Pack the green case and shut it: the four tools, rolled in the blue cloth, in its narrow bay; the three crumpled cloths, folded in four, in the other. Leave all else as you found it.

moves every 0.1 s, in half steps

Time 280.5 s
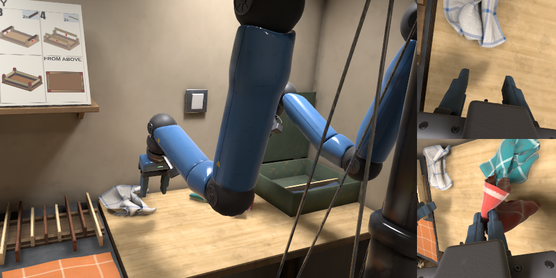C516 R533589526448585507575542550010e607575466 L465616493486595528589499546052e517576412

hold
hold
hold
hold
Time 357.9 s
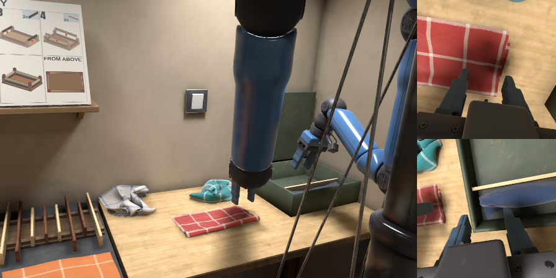C516 R585602531472593523587515547051e622578446 L537629513500600500589500546051e529571434

hold
hold
L501506503499500502500
L504514506499500504500
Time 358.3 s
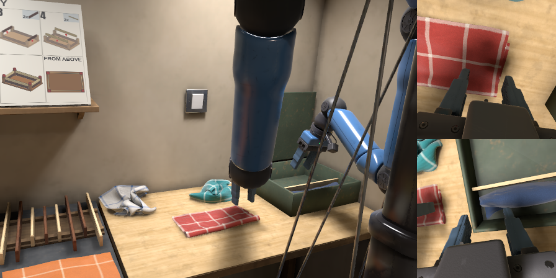C516 R585602531472593523587514547051e622578446 L537630514500600499589501545051e529570434

L508522507498500506500
L508528507497500507500
L505532504498500506500
L501530503498500506500
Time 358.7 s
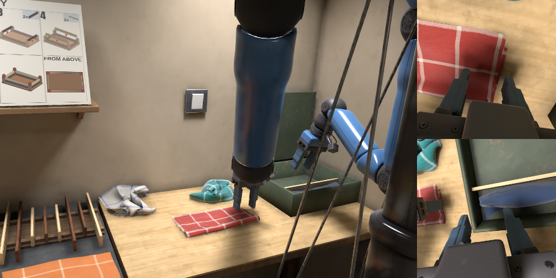C516 R585602531472593523587514547051e622578446 L538636515495600497589506545051e531569438

L500526500
L500520500
L500512500
L500506500500500500495
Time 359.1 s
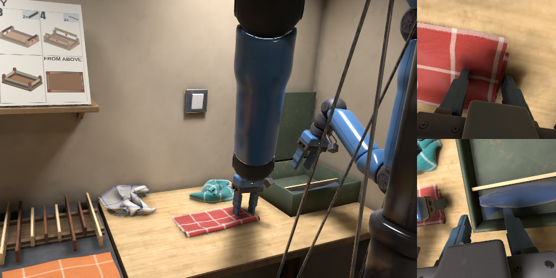C516 R585602531472593523587514547051e622578446 L538641515493600497589507545051e531568439

L498504499
L496502499500500500489
L493502497
L491502494499500502483
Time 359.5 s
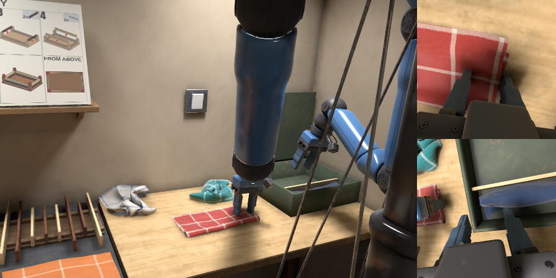C516 R585602531472593523587514547051e622578446 L538641515494600497589507545040e531568439

L493502495
L493502495499500502493
L491502494
L491502494499500502495
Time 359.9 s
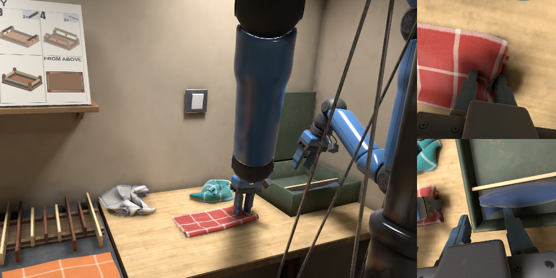C516 R585602531472593523587514547051e622578446 L537641514493600497589508545028e530569438

L493502495
L493502497499500504493
L493502497
L491502494499500502491
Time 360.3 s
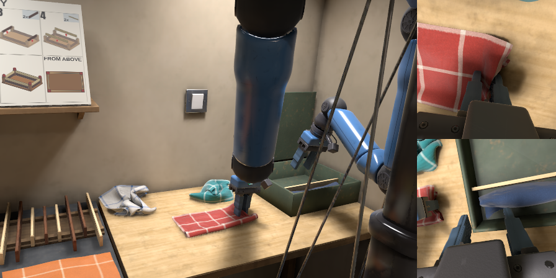C516 R585602531472593523587514547051e622578446 L535641514492600496589509545017e530569438

L490502494497500501500
L490504494497500501497
L494502498499500502500
L498502499499500502503
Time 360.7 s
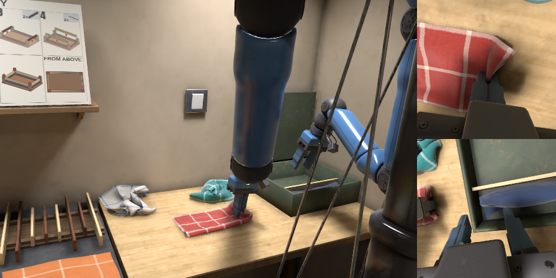C516 R585602531472593523587514548051e622578446 L533641513491599495588511545005e530569438

hold
L500502500500500500495
hold
hold
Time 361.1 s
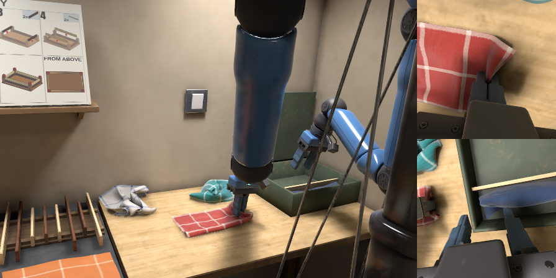C516 R585602531472593523587514547051e622578446 L533641513490599495588511545005e530569438

hold
hold
hold
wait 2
L499492497501500496500
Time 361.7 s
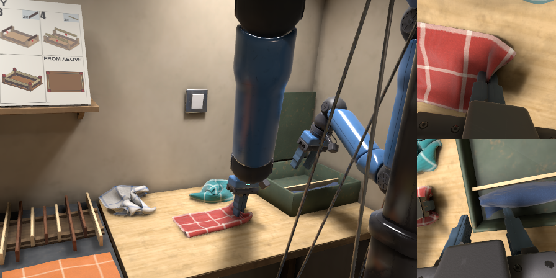C516 R585602531472593523587514547051e622578446 L533641513491599495588511545005e530569438

L497478497504500495500
L491466496505500493500
L485460494504500491500
L482460491504500489500
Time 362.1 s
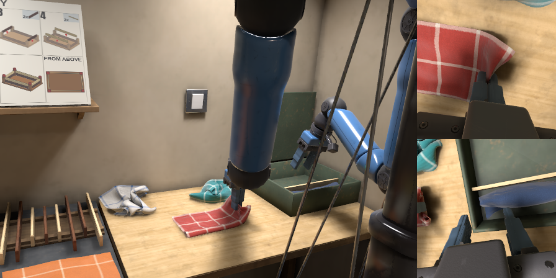C516 R585602531472593523587514548051e622578446 L531633512497600498589504546005e528571434

L478464489507500488500
L475468486507500488500
L472470484505500487500
L468474483506500485500
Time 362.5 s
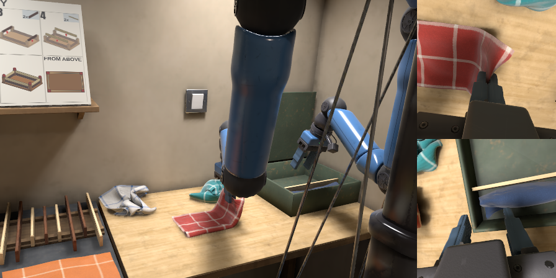C516 R585602531472593523587514548051e622578446 L525626508507600503589492546005e525573427

L466480482508500486500
L465484484508500486500
L464488481508500486500
L462490481508500486500
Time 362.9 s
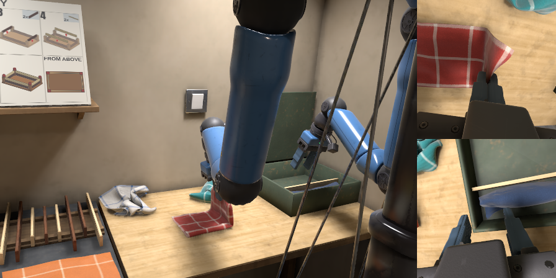C516 R585602531472593523587514548051e622578446 L517623504518598510587479545005e521575421

L462494481508500486500
L462500481508500486500
L464508481506500485500
L464514481506500485500
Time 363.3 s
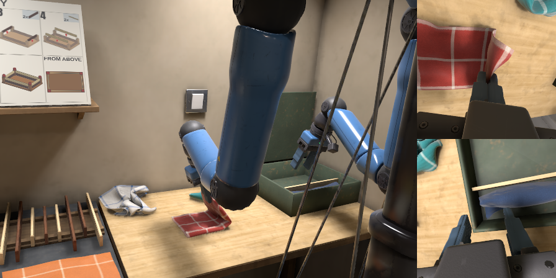C516 R585602531472593523587514548051e622578446 L509623500530594515584467543004e519576417

L464518481508500486500
L466520482507500488500
L468522483507500488500
L470524484507500488500
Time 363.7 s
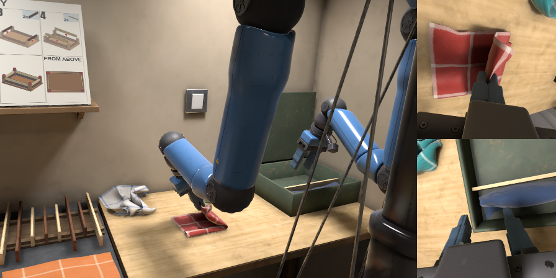C516 R585602531472593523587514548051e622578446 L501628496539590520580456541004e517576414

L472526484506500490500
L472530484504500491500
L473532487504500491500
L480526490505500493500
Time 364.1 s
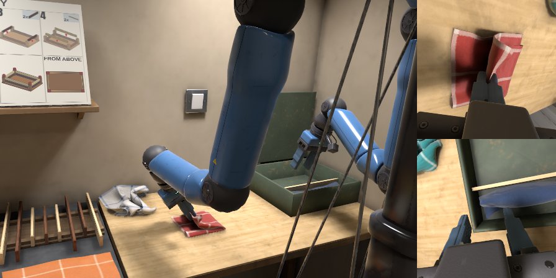C516 R585602531472593523587514547051e622578446 L495635493546586524576449539004e515576414

L488520493501500496500
L493510495501500498500
L498502499
hold
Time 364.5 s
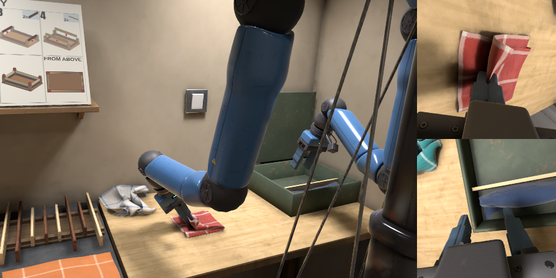C516 R585602531472593523587514547051e622578446 L494637492547585524576447538004e514576415

hold
R483504493499500497503 L496500499494500510512
R463508485497500497504 L491500496489500522526
R444512478495500496500 L489500496488500525500
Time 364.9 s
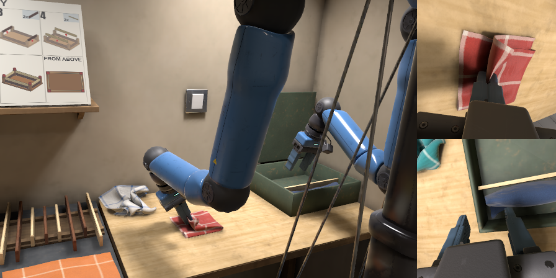C516 R580604529474594522587514547055e622578447 L493637492537591519581458541011e515576414

R431516473493500495500 L488500493487500527540
R427518473493500495500 L486498492485500526500
R429518474493500495503 L486498492485500526519
R441514476493500497500 L488496493487500527500
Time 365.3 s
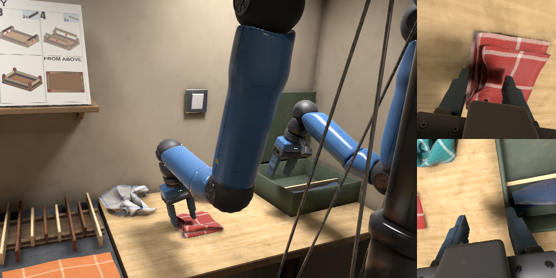C516 R564608523478596517588512546058e620578450 L490637490518598509587480544052e517576415

R455508482 L491496494488500523500
R478504489498498499500 L496498499492500514500
L500498500
R500500500
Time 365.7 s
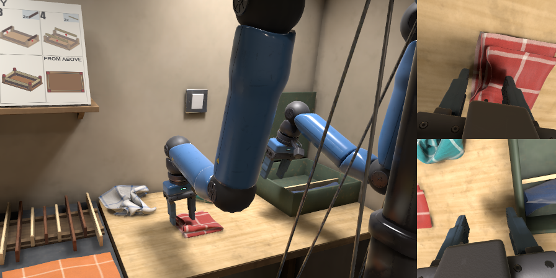C516 R560609521478596515588512547058e618578452 L489636490509600505589490545052e518576415

hold
R498498499 L499502497
R485500494498500499500 L490506494499500504500
R468504487496500499500 L478508489495500507500
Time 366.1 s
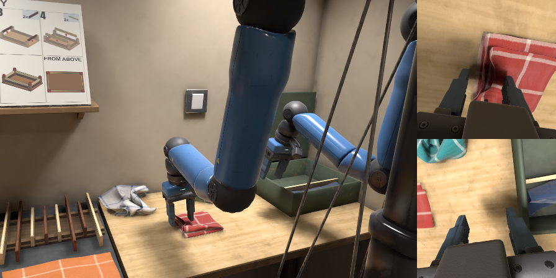C516 R557609520479597515588512547058e618578453 L487637489507600504589492545052e518576415

R454510481495502496500 L472508484495500507500
R442512477495502496500 L470504484497500507500
R439514475495500496500 L468502483
R439516474495500496500 L467502485
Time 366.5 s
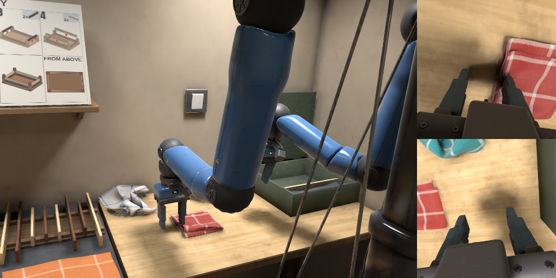C516 R545612515482598511588511546058e612577456 L480638485503600502589497545052e517576414

R441518474493500495500 L469500486
R443520475493500497503 L472494489
R443522475494500498500 L478484496503500503500
R445524476495500496500 L483472504508500507500
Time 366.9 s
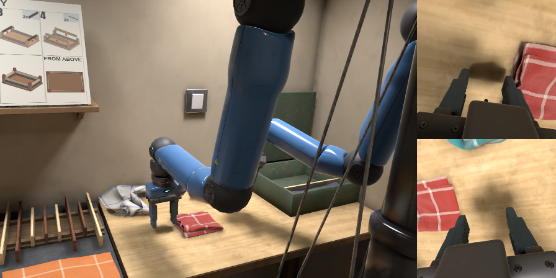C516 R532617510486599507589510545060e605575460 L475636484501600504589497545052e516576414

R446524478493500495500 L479460509511500511500
R446524478493500497500 L473452513514500512500
R447526477493500495500 L469452518516500513500
R447530477493500495500 L468456522517498511500
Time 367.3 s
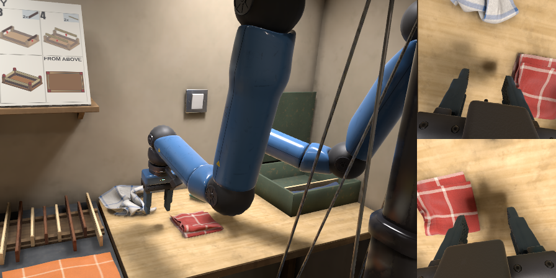C516 R519623505490599502589508544061e595573463 L469626487492599515589500545052e517576412

R449534477493500495500 L465458527518498509500
R452536479493500495500 L464462531516500509500
R462530483495500496500 L469470529512502507500
R473522487497500497500 L476478523510500506500
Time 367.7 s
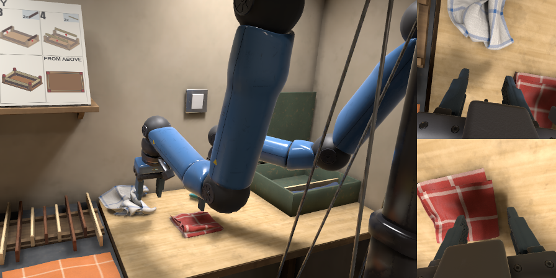C516 R510631500494600497590507544061e585568466 L461618493487596526589500545052e515576414

R486512492 L488488513
L499496504502500501500
hold
hold
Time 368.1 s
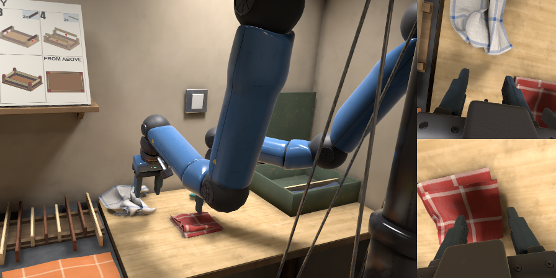C516 R509632500494600497590506544061e583567466 L460617494486595527589500545052e514576414

hold
hold
R500510500
R500520500
R500524500
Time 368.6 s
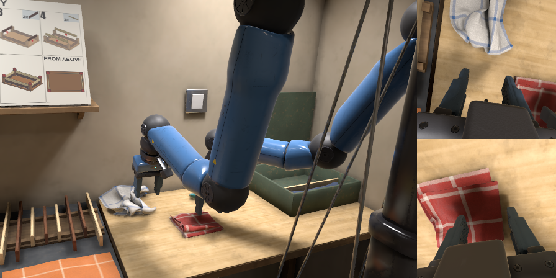C516 R509634500494600497590506544061e583567466 L460617494486595527589500545052e514576414

R500524500
R500524500
R500522500
R500516500
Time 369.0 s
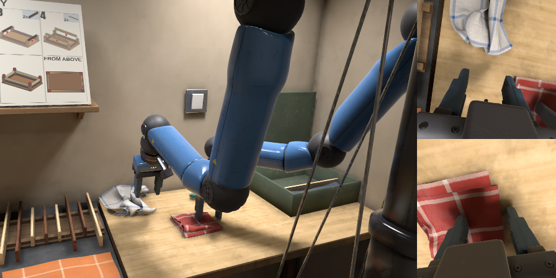C516 R509640500494600497590506544061e583567467 L460617494486595527589500545052e514576414

R500508500500500500493
R499502497
R495500496499500502487
R493500497
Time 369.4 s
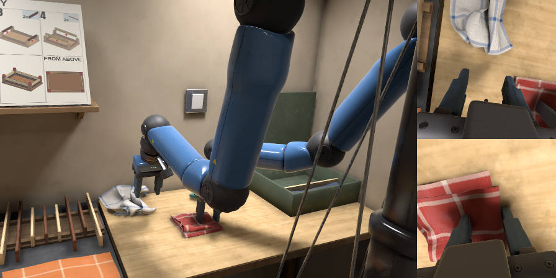C516 R508641499494600497590507544048e582567467 L460617494486595527589500545052e514576414

R494500498499500502493
R495500496499500504500
R495500496499500504494
R495498496 L500498500
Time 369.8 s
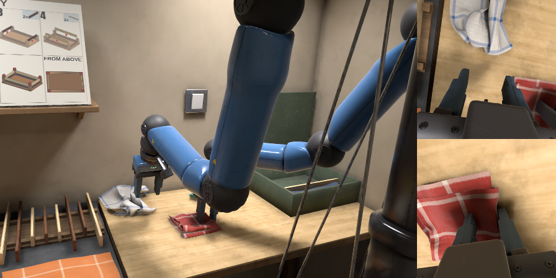C516 R507641499492600496589509544035e582567467 L460617494486595527589500545052e514576414

R494498498499500502494
R494500498
R494500498497500501494
R493498495
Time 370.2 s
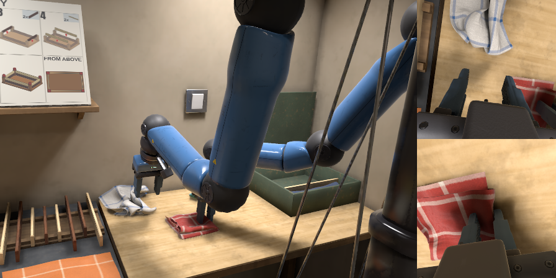C516 R506641498491599495589511544023e581566467 L460617494486595527589500545052e514576414

R493498495499500504494
R493498497
R494500498499500502491
R493498495499500504500
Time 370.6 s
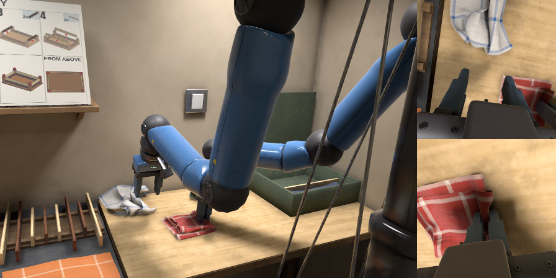C516 R504641498489599494589513543011e581566467 L460617494486595527589500545052e514576414

R493498495
hold
R498500499
R498500499500500500495
